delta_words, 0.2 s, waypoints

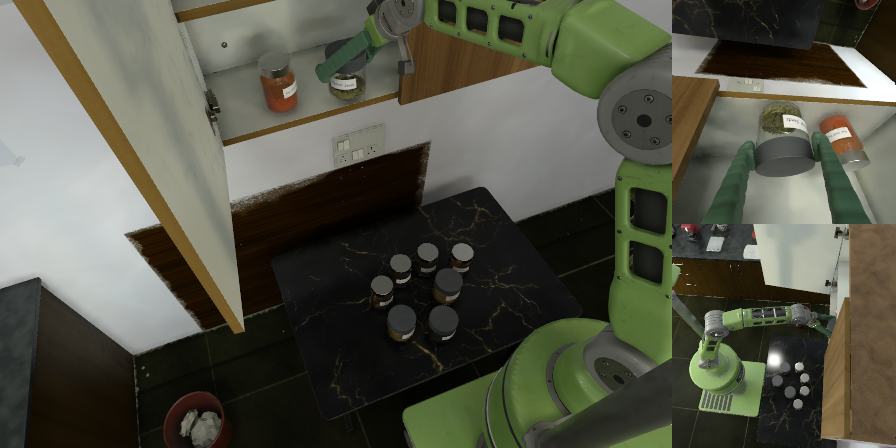R -13 554 868, -40 71 57, -82 0 -57, 100. Camera 2066, -5 80 59, 100 6 0

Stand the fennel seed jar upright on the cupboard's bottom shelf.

R left 15 down 3 away 21 tipaway 1 close 15
